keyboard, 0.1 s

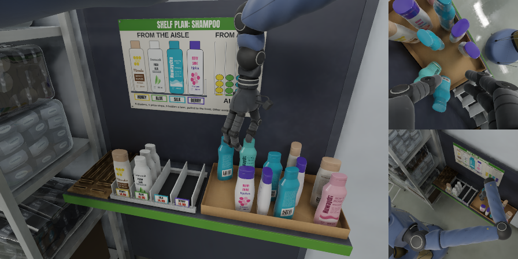R 148 375 667, -2 100 -2, -78 -3 -63, 46, tips 0 -35 176, 15 34 178, -15 33 178. Base. Camera 605, -1 45 90, 100 2 0

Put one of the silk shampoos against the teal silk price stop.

> d26 s5 e10 x1
